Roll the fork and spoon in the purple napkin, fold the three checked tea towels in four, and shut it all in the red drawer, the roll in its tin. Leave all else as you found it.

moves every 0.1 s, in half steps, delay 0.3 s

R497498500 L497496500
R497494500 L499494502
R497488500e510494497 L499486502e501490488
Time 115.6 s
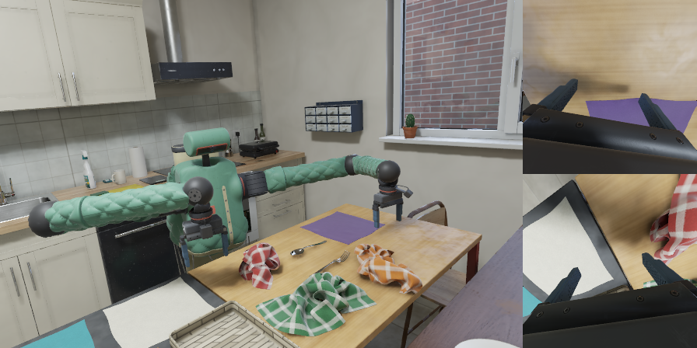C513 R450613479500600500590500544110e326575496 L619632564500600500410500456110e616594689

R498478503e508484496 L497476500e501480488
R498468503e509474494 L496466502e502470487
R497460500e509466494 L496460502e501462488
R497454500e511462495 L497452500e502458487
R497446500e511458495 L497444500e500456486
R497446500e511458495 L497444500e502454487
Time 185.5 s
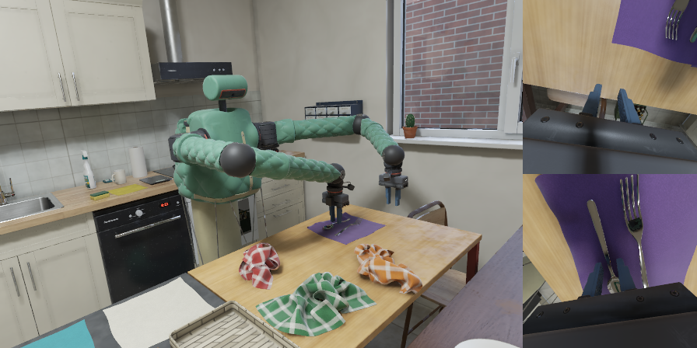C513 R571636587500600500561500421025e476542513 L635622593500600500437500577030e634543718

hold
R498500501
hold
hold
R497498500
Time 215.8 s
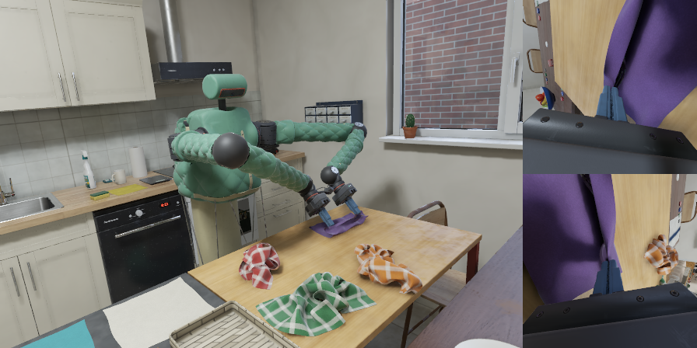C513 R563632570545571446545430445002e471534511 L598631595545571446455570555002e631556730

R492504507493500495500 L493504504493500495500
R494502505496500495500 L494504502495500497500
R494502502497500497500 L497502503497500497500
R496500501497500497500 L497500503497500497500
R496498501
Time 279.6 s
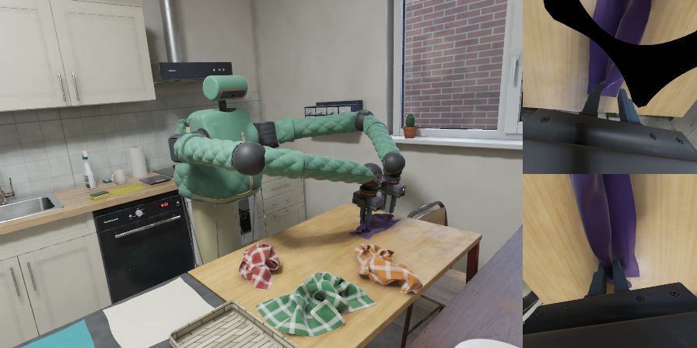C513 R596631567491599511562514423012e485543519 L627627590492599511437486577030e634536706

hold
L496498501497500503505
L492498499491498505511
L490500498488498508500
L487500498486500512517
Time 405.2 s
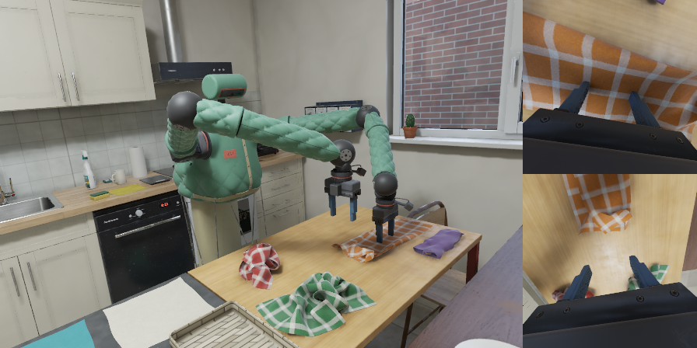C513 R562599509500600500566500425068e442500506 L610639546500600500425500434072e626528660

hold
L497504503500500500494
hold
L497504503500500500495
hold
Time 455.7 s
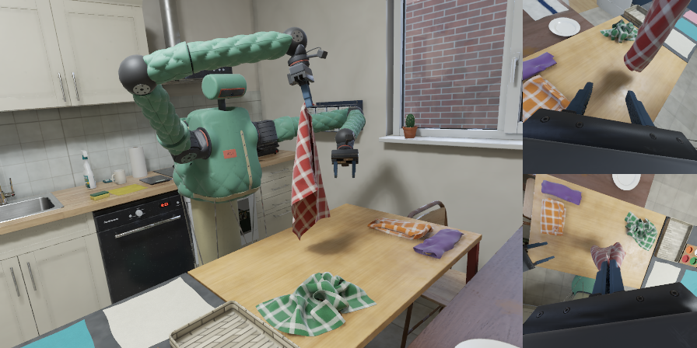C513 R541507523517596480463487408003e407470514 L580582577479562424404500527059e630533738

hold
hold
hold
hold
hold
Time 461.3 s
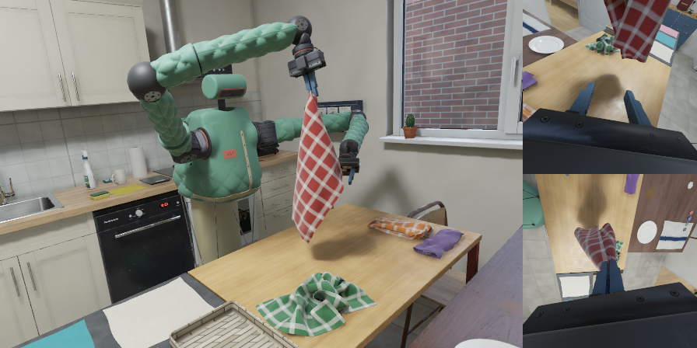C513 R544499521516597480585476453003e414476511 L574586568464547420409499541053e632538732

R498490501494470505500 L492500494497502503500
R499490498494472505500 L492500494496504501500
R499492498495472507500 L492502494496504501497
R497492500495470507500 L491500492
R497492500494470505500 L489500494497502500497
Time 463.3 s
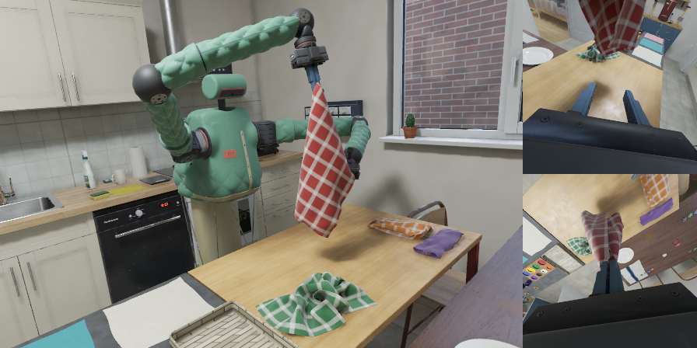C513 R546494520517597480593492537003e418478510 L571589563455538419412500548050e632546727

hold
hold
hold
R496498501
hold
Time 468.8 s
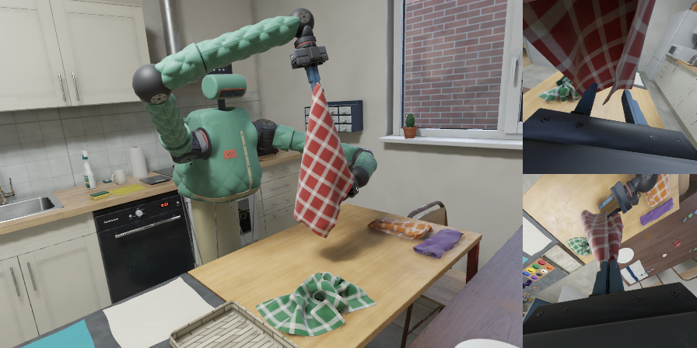C513 R546494520516597480593492537003e418478511 L549586523429514431430500572044e626585682

L497496503499500498460
L496496501500500500479
hold
hold
hold
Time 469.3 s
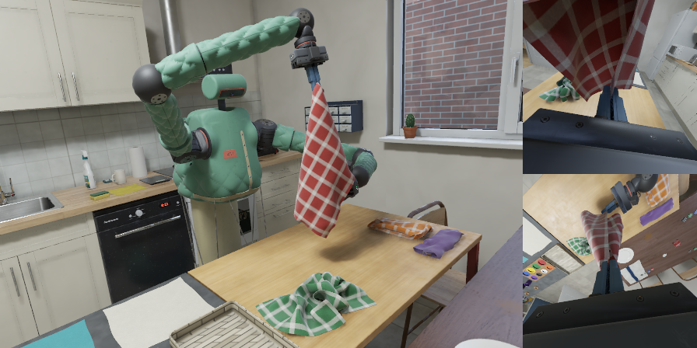C513 R546494520516597480593492537003e418478511 L549586523429514431430501572002e626585682

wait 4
L498496501
R494498500500504500500 L503496503503500497500
R493498495502510499500 L508496506505500496500
R492498494502516496500 L509494508505500493500
R490500495503520495500 L511496509505500493500
R488500492505526493500 L516494512506502492500
R488500489505530493500 L520492514509502489500e510462499
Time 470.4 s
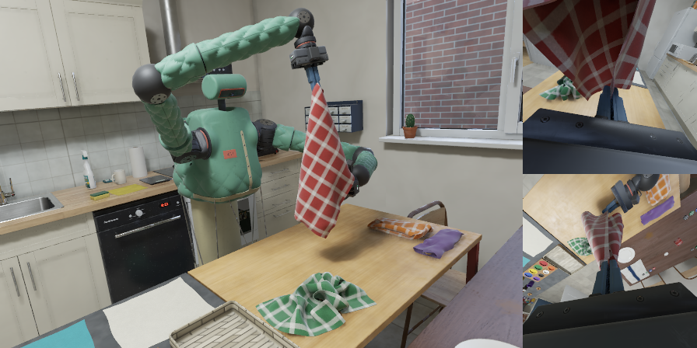C513 R546494520516597480593492535003e418478511 L550586523429515431430500572002e626583682

R487502488505532493500 L523492514511500488500e511454501
R487502488505534493500 L526490514511500488500e508462501
R485502486506534492500 L523494514509502489500e506470498
R487502488505532490500 L520492514509502489500
R487502488503532492500 L520492514511500488500
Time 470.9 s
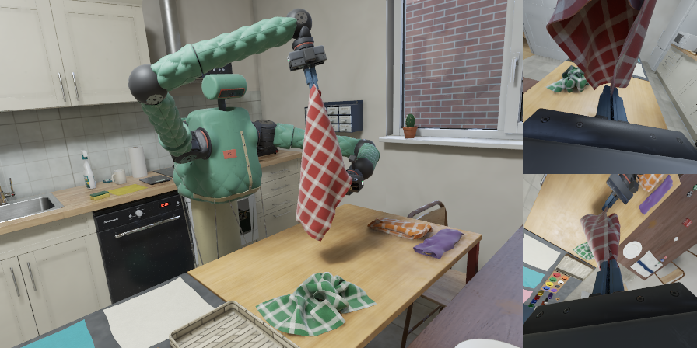C513 R544495517516596479598485509003e414478510 L556585526431526433431501572002e630572685

R487502488505532493500 L522490516511500488500
R487504488506532492500 L522490516509502489500
R487506488506534492500e497504497 L522490516509502489500
R487506485505534493500 L520490514511500491500
R487502488503532492500 L520488514509500489500
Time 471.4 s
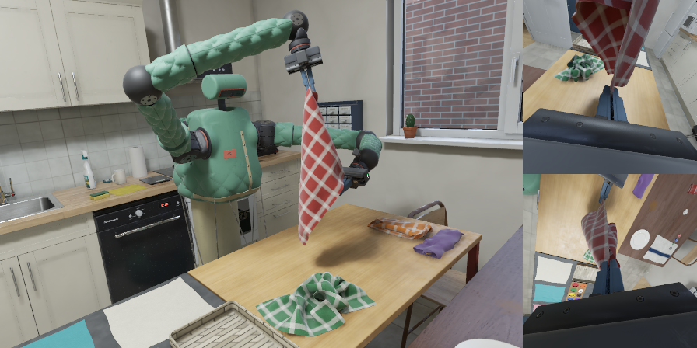C513 R541496513517596479595478478003e411478510 L562584530434539436431501573002e632562688

R487504488505532490500 L522492516511500488500
R487504488506532492500 L523490517511500488500e502470496
R487508488506532492500 L522488516509502489500e501472492
R489510488506532492500 L520488514509502489500
R489510488505534490500 L520488514509500489500
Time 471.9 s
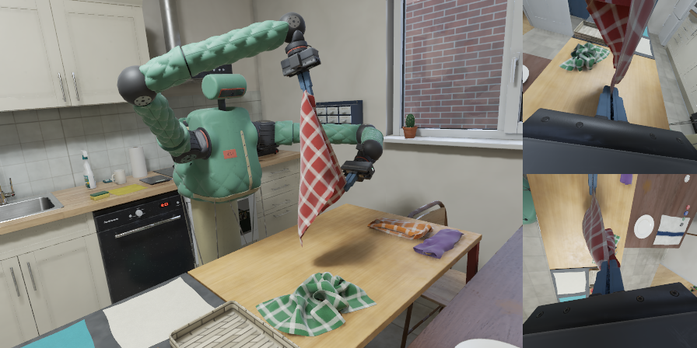C513 R538499509518596478582473449003e406478509 L569582534438551441432501573002e633553690

R489510488503534492500 L520488514511500488500
R488510489505532493500 L520486514511502488500
R488512489506532492500e500506497 L520486514509502489500
R488512489506532492500 L519488513509500489500
R488510489506532492500 L520488514509500489500
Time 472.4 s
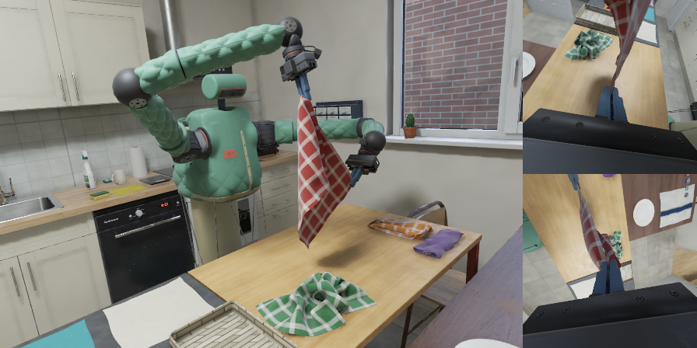C513 R536502506518596477560471425003e403480509 L576580538443562446432502574002e634545691

R491514489505532490500 L520486514511500488500
R491518489505532490500 L518488511509502489500e498478486
R493510495503520495500 L508490506
L501494504503500497500
hold
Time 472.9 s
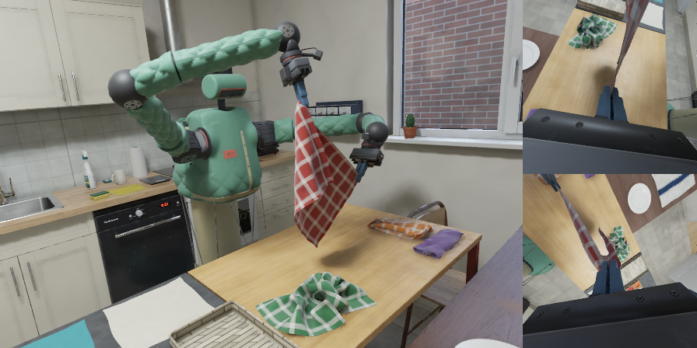C513 R534506502519595477533472410003e400480508 L582577541449572452433502574002e634538692

hold
hold
hold
L497496500
hold
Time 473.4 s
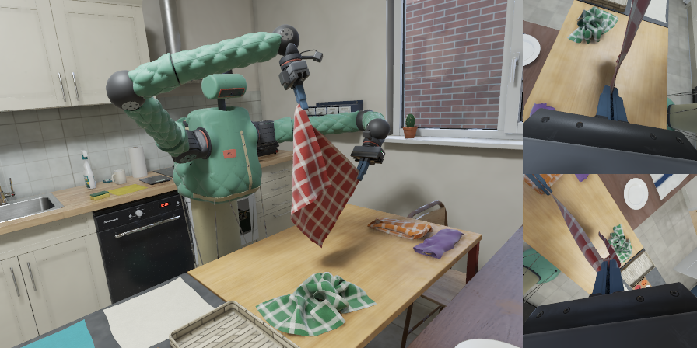C513 R533508502519595477524472407003e399481508 L583576542451575455433502575002e633536692

hold
R495502497502508499500 L504494505503500497500
R492512494503522495500 L511490509506500492500
R492518491506532492500 L516486512508502491500
R491518489508534491500 L518486514509502489500
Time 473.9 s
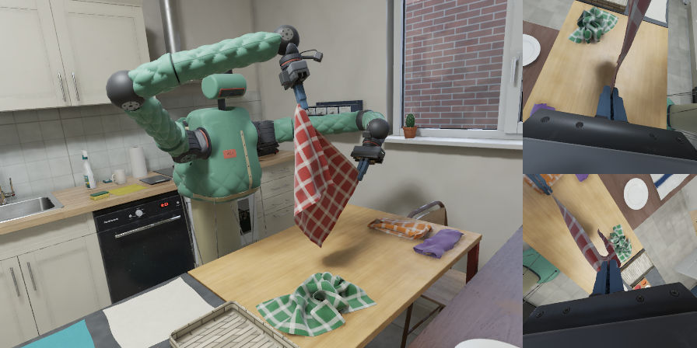C513 R533508502519595477524472407003e399481508 L583576542451575455433502575002e633536692

R491518489506532492500 L519486513511500488500
R491520492505532490500e503508497 L519484513511500488500
R492522494505534490500 L518484511509502489500
R493524492506534489500 L516484512509502489500e496480480
R495526491508534491500 L515484511511500488500e494472478
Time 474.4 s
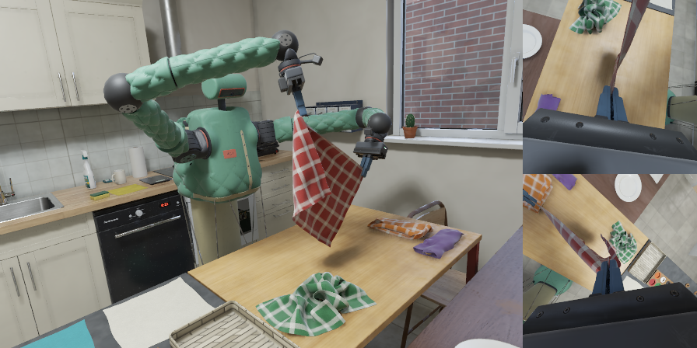C513 R532512499519595477500476403003e397483507 L587574544456581460434502575002e633531691

R493528492508536491500 L518484511511500488500
R495528494506536492500 L518484511511500488500
R495526494505534490500 L516484510511502488500
R496528493506534489500 L516484510511502488500
R495528494508534491500 L516484512511502488500
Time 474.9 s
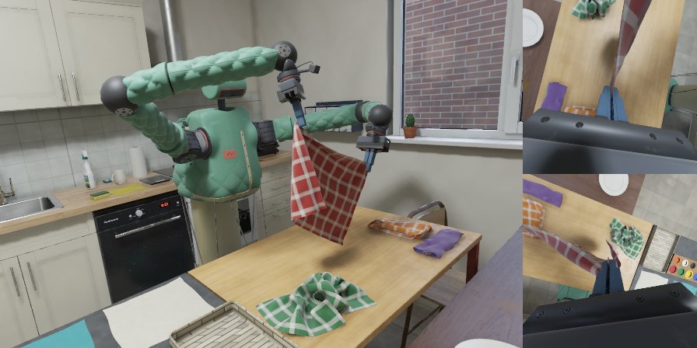C513 R531520497520595476464484408003e394485507 L593570547466589469434502576002e632524690

R495528494508534491500e510510494 L516482512511500488500
R495526494505534490500 L516484510511500488500
R496528495505534490500 L515484508511502488500
R499532496508534491500 L514482509511502488500
R502530496508534491500 L511482506509500489500
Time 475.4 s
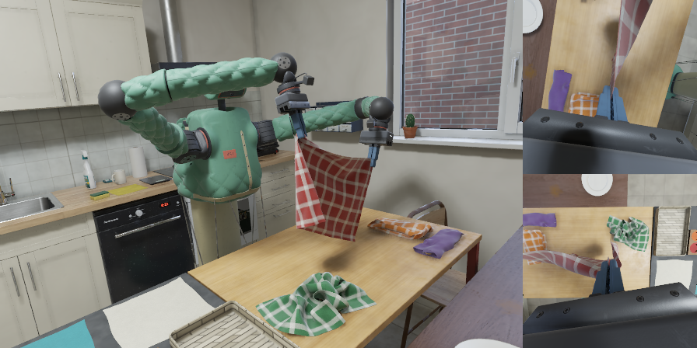C513 R530528494520595475439493421003e392487506 L598567549475594477435501576002e631518688

R500532497506534489500 L511484506509500489500
R502534499506534489500 L511484506511500488500
R499532498508534491500e516512494 L512482508511502488500
R500532497508534491500 L512482508511502488500e489480470
R502532499506534489500 L512482508511500488500e489480470
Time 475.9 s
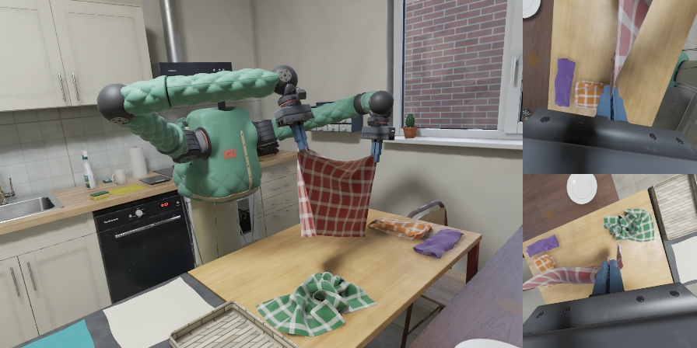C513 R531537493521594474415505448003e392490504 L602563551486598487436501577002e629513684

R502530499505532490500 L511482506509500489500e491484471
R500524500505526493500 L508486506508502491500
R500518500503520495500 L507488505505502493500
R500512500503516495500 L504490505503500495500
R500506503503510497500 L501494504503500497500
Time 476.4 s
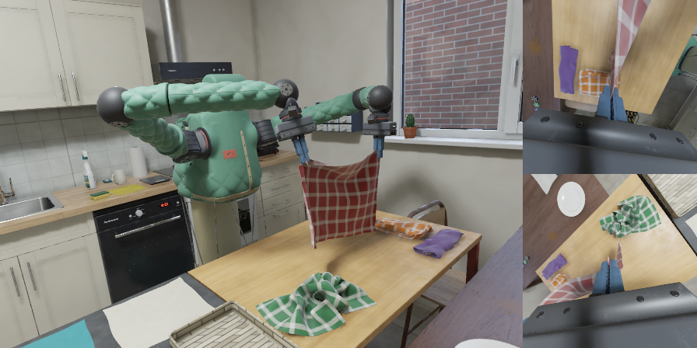C513 R531547491521594474404516477003e392493503 L606559553496600497436500577002e627507680

R498500504
L498498501
hold
hold
hold
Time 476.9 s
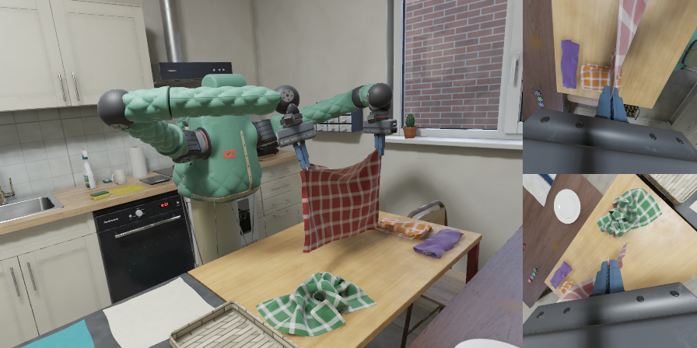C513 R531550491521594474402519490003e392494503 L607558553500600500437500577002e626505679

hold
R500496503
hold
R500496503
hold
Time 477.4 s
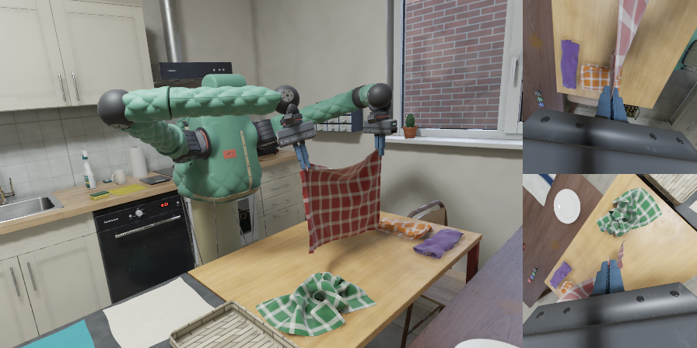C513 R531551491521594474402519490003e392494503 L607558553500600500437500577002e626505679

hold
hold
hold
hold
hold
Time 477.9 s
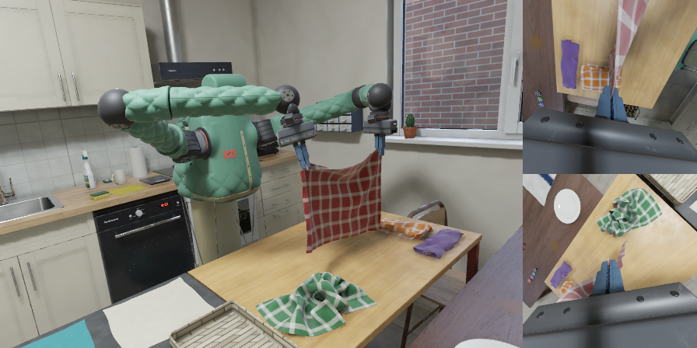C513 R532550491521594474402519490003e393494503 L607558553500600500437500577002e626505679

hold
hold
hold
hold
hold
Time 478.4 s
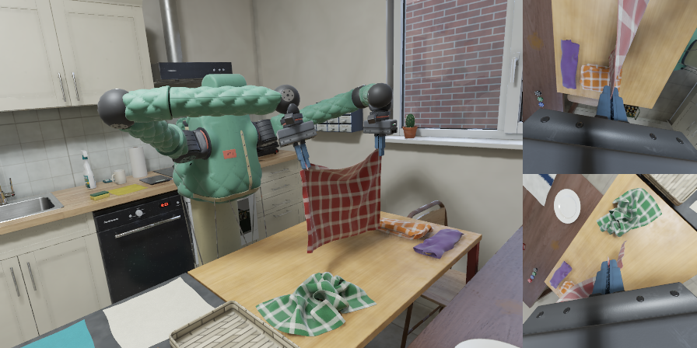C513 R532550491521594474402519490003e393494503 L607558553500600500437500577002e626505679

hold
hold
hold
hold
R498506501499502498500 L500500503
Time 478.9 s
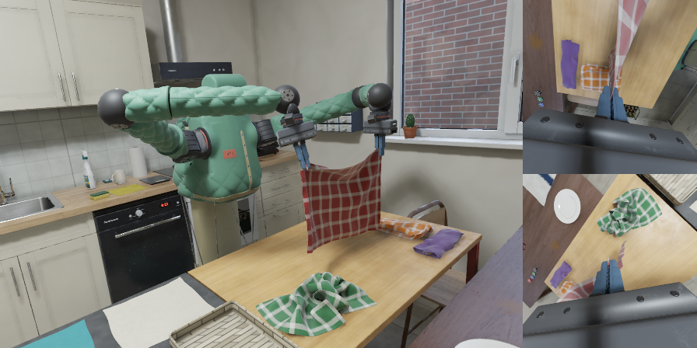C513 R532550491521594474402519490003e393494503 L607558553500600500437500577002e626505679

R499516498 L498504501
R497524497500502497500 L500508500
R497530497500502497500 L500512500
R496538495497504497500 L502516499
R496548493497506497500 L502518499
R495552491499504496500e513524491 L502520499
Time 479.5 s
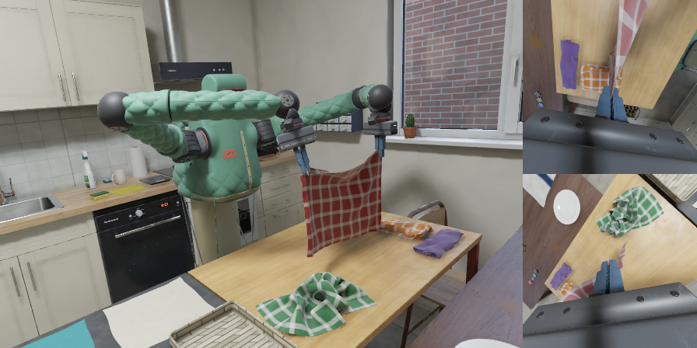C513 R531555490522594473403521491003e392496502 L608560553500600500437500577002e626505679

R495552494499504496500 L500522503
R490546504 L494526511499500498500e502514493
R485544513 L486532518497500497500e504514502
R483542520 L482534521495500497500e505516506
R483540520 L481534524495500497500e507522505
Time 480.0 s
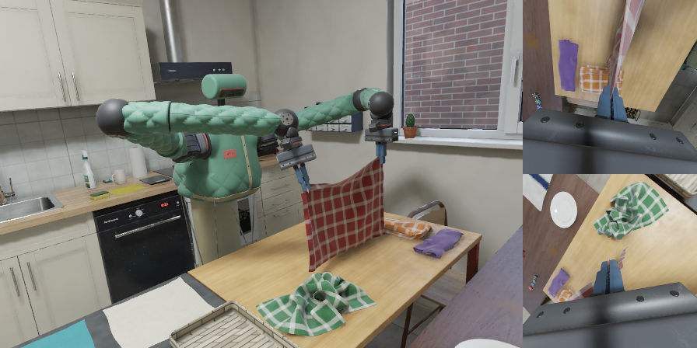C513 R531567488524593471403523494003e391501500 L608565552500600500437500577002e627508678

R483544520 L483536523497500497500e507524505
R485544519 L483536523497500497500e506522500
R480542523 L480536526e505522503
R476536527501500502500 L475536530e506520510
R472536532 L471536534497502500500
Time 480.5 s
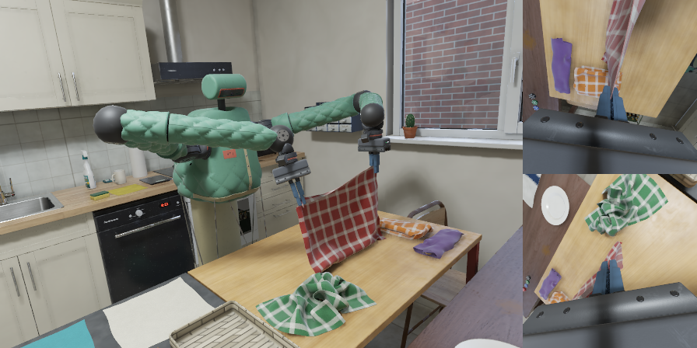C513 R526581493524593471403523494003e389506499 L604576558503600497437505577002e629511683

R475536532501500502500 L471534534
R475538532 L474538534499500498500
R474536531501500502500 L475538532
R474538531e505516496 L474538534499500498500
R474538531503500503500 L474536534
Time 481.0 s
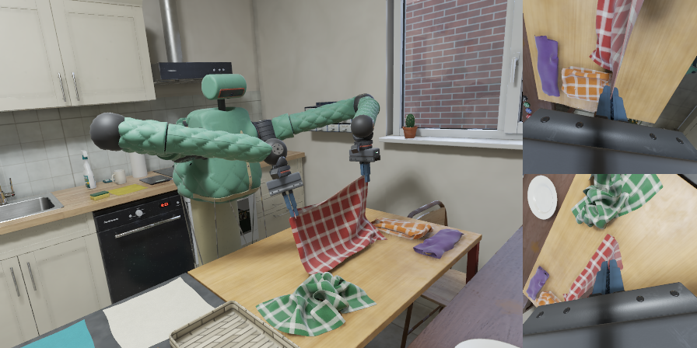C513 R521592500523593472403523495003e386510498 L597587566504600495437507577002e630515689

R477534531 L472534532499500498500e504518505
R475536532503500500500 L472536532e503512503
R472532535504500502500 L471532536
R468524536505500503500 L468524539
R468520539505500506500 L466520540
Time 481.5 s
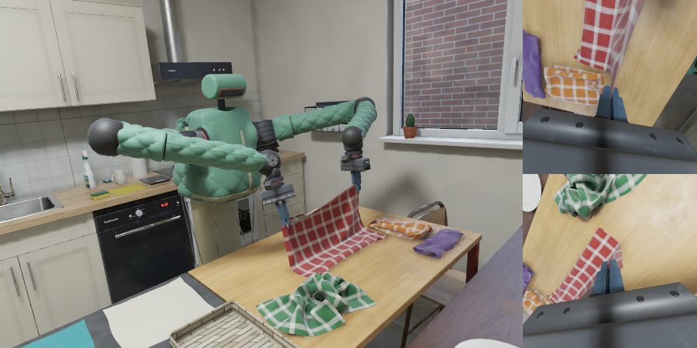C513 R515601507522594473402521495003e384514498 L591596573506600494437508577002e632520694

R468520539505500506500e503508497 L466520540
R469522538505500503500e502510499 L468522542501500502500
R469522538505502503500e497512497 L468524542
R468522539505500506500e503512497 L468522539
R469518538505500506500e503510497 L468520539501502502500
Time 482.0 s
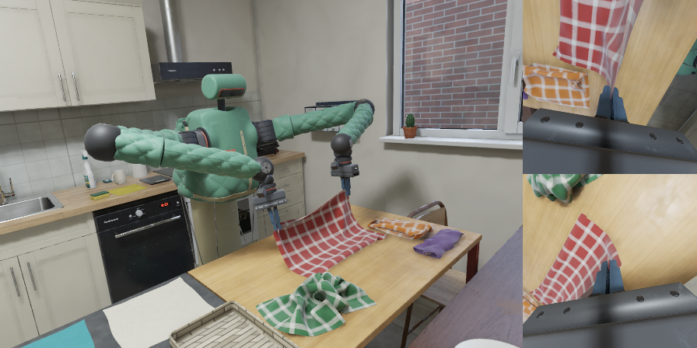C513 R507609517519595477402518496003e381518497 L583604583506600494437509577002e633523699

R468512539507500505500e496510498 L466512540
R468504539505500503500e494506500 L468502539503500503500
R466500540504500505500 L466500540
R466500540505500506500 L466500540505500503500
R469500540507500505500 L468498539505500503500
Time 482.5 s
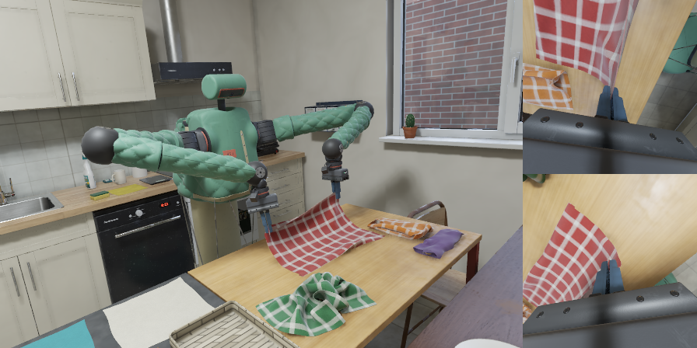C513 R499615527515597482401515497003e378520498 L575610594505600495437507578002e633526703

R471500536507500505500 L469498538504500505500e498500504
R471500534e498500501 L471500534
R477500528503500503500 L477500528501500502500
R482498521503500503500 L483498523503500500500
R488498516503500503500 L488498516
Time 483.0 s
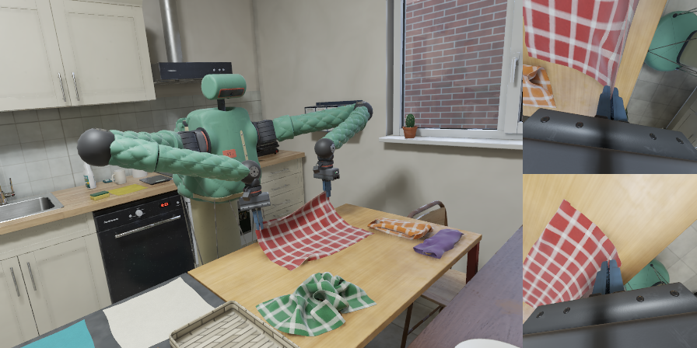C513 R490616538511599487401510498003e374521498 L565610605501600499437502577002e633526707

R492498509 L492498509501500502500
hold
R498498501
hold
hold
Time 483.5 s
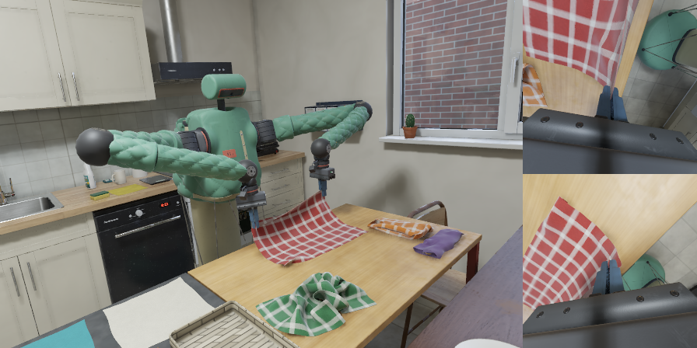C513 R487616542509599489400509498003e373521498 L562611609500600500436500577002e633526709

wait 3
R502496499501502502500 L502496496
R505494493 L506496489501502502500
R508494491503504500500 L511496485503502503500
R509494486504504502500 L514496482504500505500
R512490484505504503500 L518494479504500505500
R515488481505506503500 L522494473505500503500
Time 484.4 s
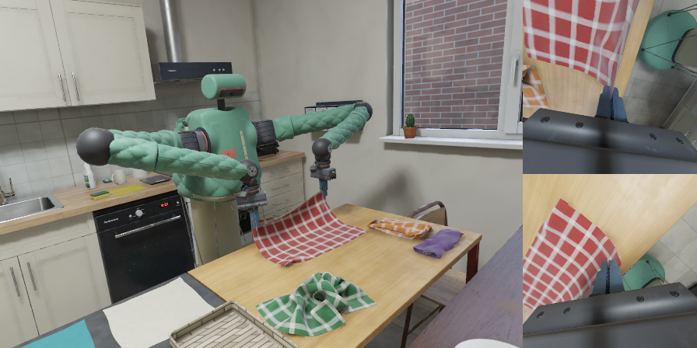C513 R487615541508599489400508498003e374521498 L563610608500600500437500578002e633526708

R516488478507506505500e521494497 L522492470505500503500
R517490477505506506500e526490496 L523492469504500505500
R516490478504506505500e524494497 L525492470504500505500e499496469
R517488480505508503500 L525494470507500505500
R516488478507508505500 L523492469507500505500
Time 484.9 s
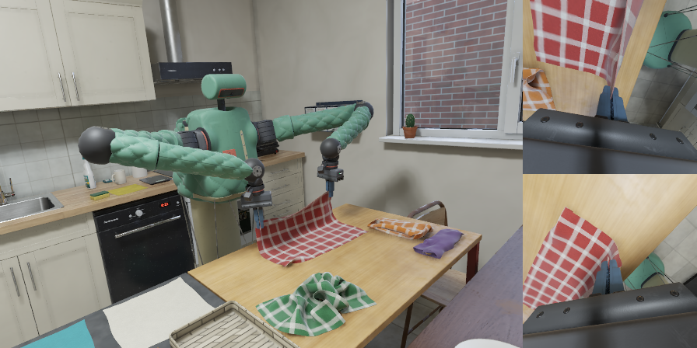C513 R491614536505600495400505504003e375520498 L568610601496600505437493577002e633526704

R516492478507506505500 L522494470505500506500
R515502481 L519504476505500506500
R512512484504500499500 L515518481508502506500
R512518484504500499500 L514524482509500508500
R512520484506500500500 L515524481511500509500
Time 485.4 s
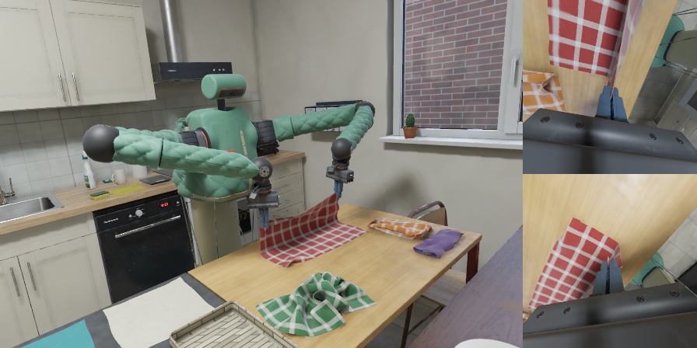C513 R496612529500600500401500510003e379518498 L576609591491599511437486577002e633525698

R512520484506500500500 L515522481509500508500e497514457
R512520484504500499500 L514522482509500508500
R511520485504500499500 L514520482509500508500
R511518485504500499500e519512494 L514520482509500508500
R512518484504500499500e522514494 L514522482509500508500
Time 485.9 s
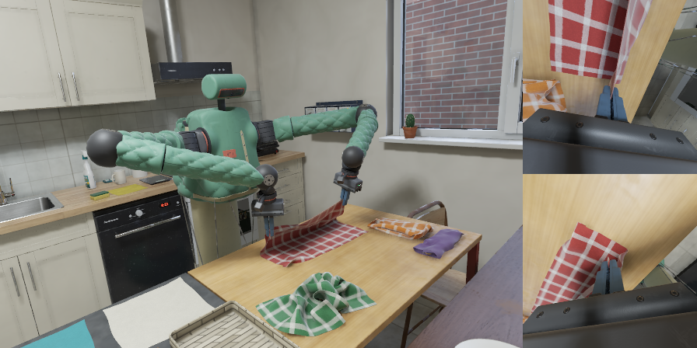C513 R500618524500600505401500510003e382522496 L580615586483597520439474575002e633529690

R512518484504500499500e522518494 L515522484509500508500
R512520484504500499500e524520495 L514520485511500509500
R515518484504500499500e527516495 L512520484515500511500
R514518482 L512520484515500511500
R512518484503500500500 L512518487513500512500
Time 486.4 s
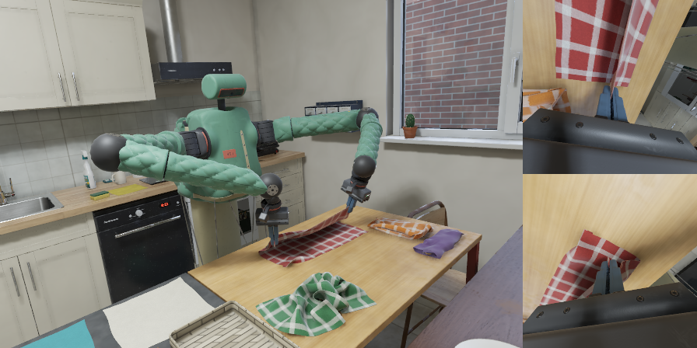C513 R503623519501600510401500510003e385525496 L584622580476593529442462572002e632533682

R512516484 L514518488513500512500
R514516485502500499500 L512518487513500512500
R515516484503500497500 L512518487515500511500
R512518484504500499500 L512518487515500511500
R514518482 L511518485515500511500e483528441
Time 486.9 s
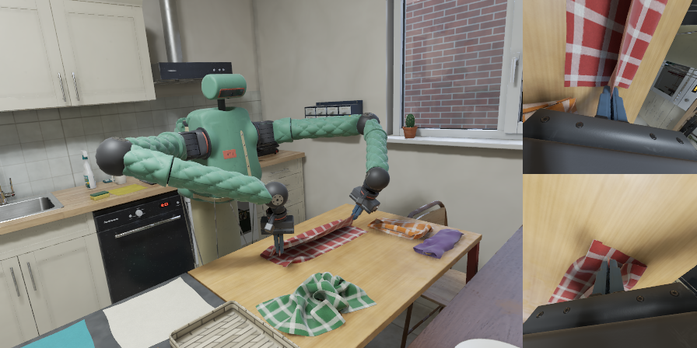C513 R507629515501599513400500510003e388528495 L587627576467585540446448566002e630539673

R515516481 L511516488515500514500e482530444
R514512485 L509512492513500512500
R509510489 L506510495511500509500
R509504492 L505506496508500506500
R506504495 L503504497507500505500
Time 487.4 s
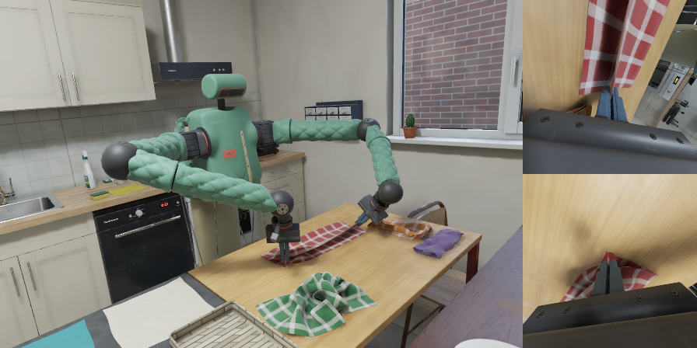C513 R511635509502599515400500510003e392532494 L591633572457574552454432557002e627545662

L503502500
hold
hold
hold
hold
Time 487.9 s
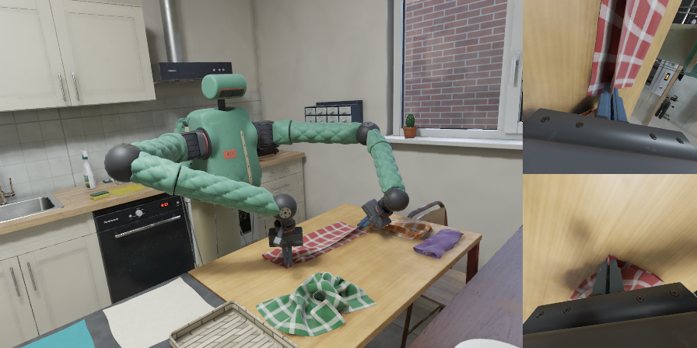C513 R513636507502599515400500510003e394533494 L592635570454568557457427553002e626549657

hold
R501498502 L501498502
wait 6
R500498503500500500509 L500494506500500500510
R500496503500500500520 L497492508500500500515
L495492507
R498494501500500500511 L495492507500500500524
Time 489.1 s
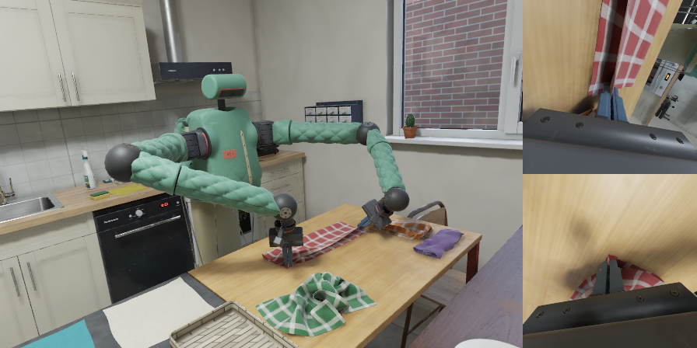C513 R513636507502599515400500510003e395533494 L592635570454568557457427553002e626549657

R498494501 L495490507
R500494503500500500508 L495490507500500500526
R500492503
R498488501 L501494502500500500504
R499476498e513494499 L506490495
